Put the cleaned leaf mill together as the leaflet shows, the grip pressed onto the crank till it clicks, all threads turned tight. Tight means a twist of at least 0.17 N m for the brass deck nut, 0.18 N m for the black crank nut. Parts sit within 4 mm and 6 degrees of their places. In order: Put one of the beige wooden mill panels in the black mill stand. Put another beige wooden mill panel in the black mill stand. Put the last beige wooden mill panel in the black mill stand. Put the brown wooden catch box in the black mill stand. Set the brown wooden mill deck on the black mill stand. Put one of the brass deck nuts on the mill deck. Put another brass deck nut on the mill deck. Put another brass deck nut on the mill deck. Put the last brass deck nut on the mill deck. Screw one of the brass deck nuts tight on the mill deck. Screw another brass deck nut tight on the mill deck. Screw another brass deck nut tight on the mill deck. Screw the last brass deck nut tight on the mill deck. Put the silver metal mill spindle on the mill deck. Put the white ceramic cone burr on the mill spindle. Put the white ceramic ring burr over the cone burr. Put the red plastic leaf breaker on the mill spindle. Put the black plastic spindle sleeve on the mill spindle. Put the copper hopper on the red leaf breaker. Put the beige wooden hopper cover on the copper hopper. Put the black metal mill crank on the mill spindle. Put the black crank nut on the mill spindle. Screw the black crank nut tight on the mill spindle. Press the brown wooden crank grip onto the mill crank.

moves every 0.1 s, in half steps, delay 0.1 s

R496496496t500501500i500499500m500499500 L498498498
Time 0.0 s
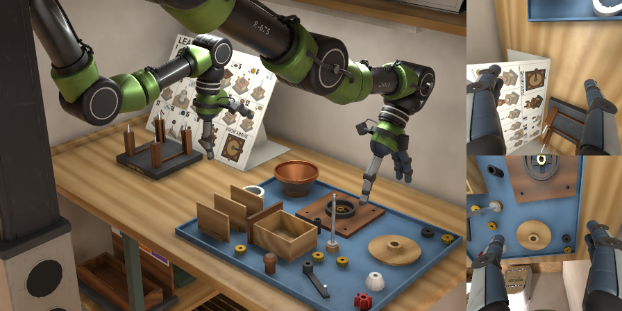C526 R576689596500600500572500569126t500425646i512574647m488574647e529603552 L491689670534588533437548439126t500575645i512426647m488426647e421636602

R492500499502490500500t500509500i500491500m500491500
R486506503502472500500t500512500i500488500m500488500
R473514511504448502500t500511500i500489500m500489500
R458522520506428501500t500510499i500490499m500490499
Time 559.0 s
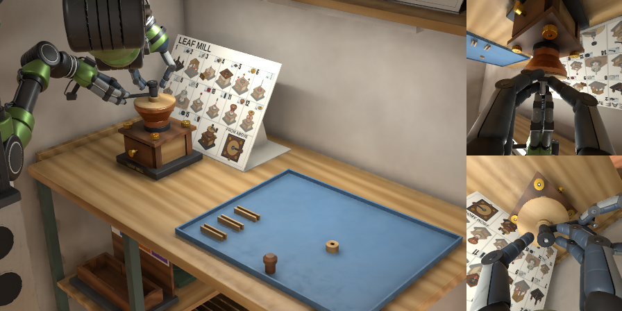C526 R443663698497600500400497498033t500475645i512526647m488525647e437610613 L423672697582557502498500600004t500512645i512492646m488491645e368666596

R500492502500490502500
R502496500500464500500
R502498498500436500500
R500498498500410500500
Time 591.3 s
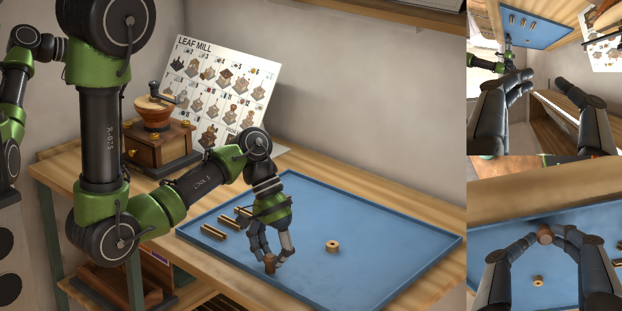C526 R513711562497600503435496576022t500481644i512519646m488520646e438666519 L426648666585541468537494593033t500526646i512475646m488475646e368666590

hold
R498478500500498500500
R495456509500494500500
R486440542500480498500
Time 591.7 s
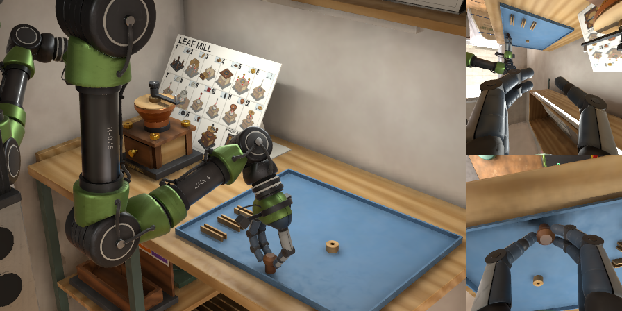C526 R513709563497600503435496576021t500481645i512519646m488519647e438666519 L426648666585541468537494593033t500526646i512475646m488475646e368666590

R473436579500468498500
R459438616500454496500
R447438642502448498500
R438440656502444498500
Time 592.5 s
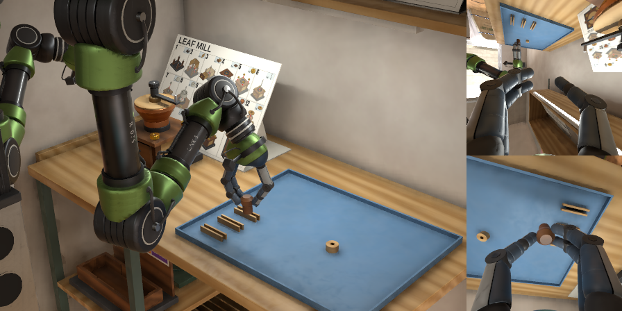C526 R499691600499600502408498538021t500481645i512519646m488519647e451666534 L426648666585541468537494593033t500526646i512475646m488475646e368666590

R423432658502446502500
R422428656502446502500
R422424656502448502500
R424420654502448504500
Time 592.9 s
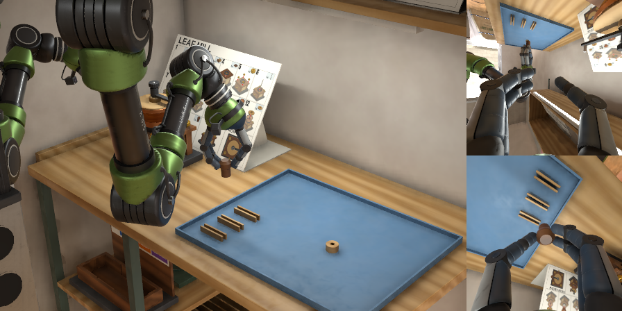C526 R487680625498600502401498510021t500481645i512519646m488519647e453663553 L426648666585541468537494593033t500526646i512475646m488475646e368666590

R424418652502450504500
R426416650500450504500
R426414650500450504500
R426412650500450504500
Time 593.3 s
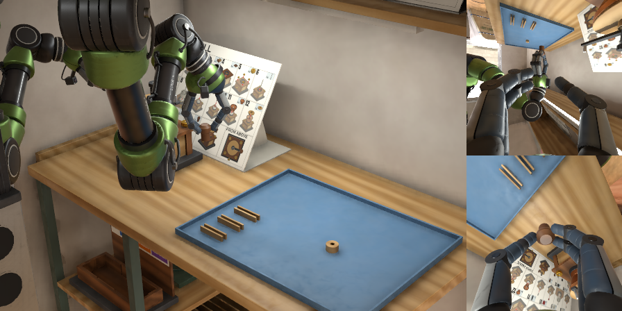C526 R476668649496600501402496483021t500481645i512519646m488519647e452654574 L426648666585541468537494593033t500526646i512475646m488475646e368666590

R428414649500450504500
R433420645498452504500
R438434634498456504500
R453468603500466502500
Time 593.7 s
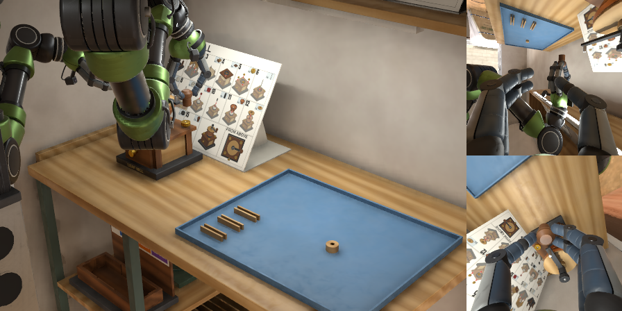C526 R465655672494600498410494458021t500481645i512519646m488519647e449640593 L426648666585541468537494593033t500526646i512475646m488475646e368665590

R470500567502478502500
R485516534502488502500
hold
hold
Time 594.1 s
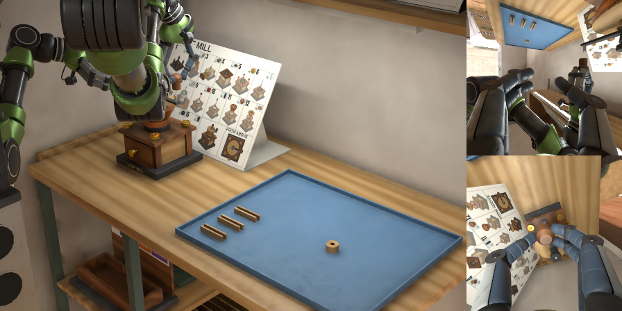C526 R460654684493600497416493447021t500481645i512519646m488519647e448634598 L426648666585541468537494593033t500526646i512475646m488475646e368665590

hold
hold
hold
hold
hold
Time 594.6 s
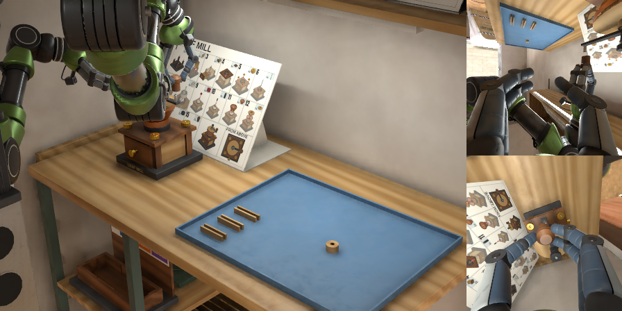C526 R459655684493600497416493446021t500481645i512519646m488519647e448635598 L426648666585541468537494593033t500526646i512475646m488475646e368665590

R501498494
hold
R501498494t500511497m500489496
R502496496
hold
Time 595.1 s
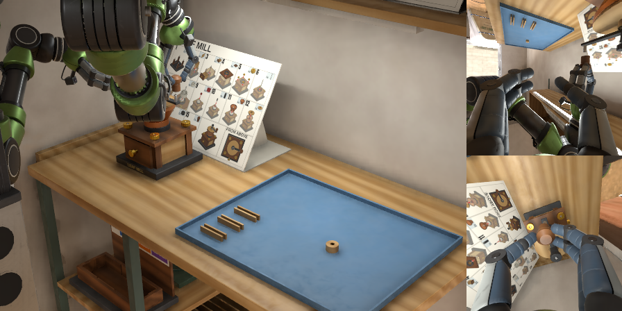C526 R460655684493600497416493446021t500481645i512519646m488519646e448635597 L426648666585541468537494593033t500526646i512475646m488475646e368665590

hold
R497504494502500498500
R495510490504500496500
R493514491
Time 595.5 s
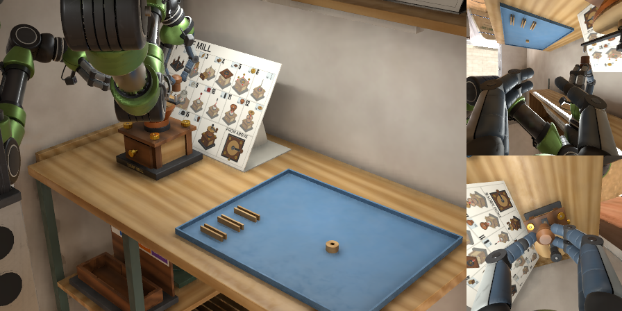C526 R460655683494600498416494446021t500480645i512518646m488519646e448635597 L426648666585541468537494593033t500526646i512475646m488475646e368665590

R495512492
R497512494
R500512496
R500510496
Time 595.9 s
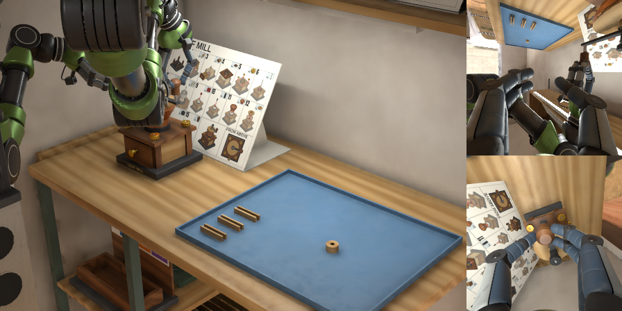C526 R459657683495600499416495446021t500480645i512518646m488519646e447637595 L426648666585541468537494593033t500526646i512475646m488475646e368665590

hold
hold
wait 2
R500504496502500498500t500517493i500487496m500485494
R500512496t500525488i500481492m500479491
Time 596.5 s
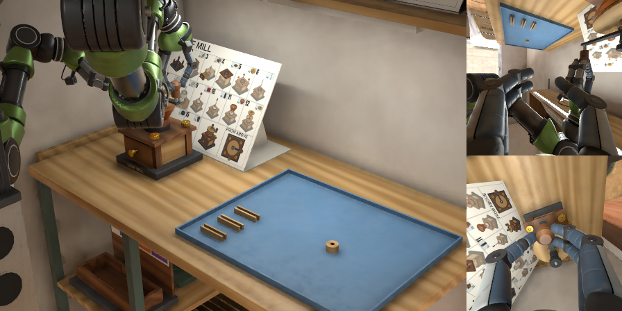C526 R459658683495600499416495446021t500480645i512518646m488519646e447637595 L426648666585541468537494593033t500526646i512475646m488475646e368665590

R503518492504500500500
R507522489507500505500t500525488i500480492m500478491
R511522487509500509500
R513520485511500511500t500524489
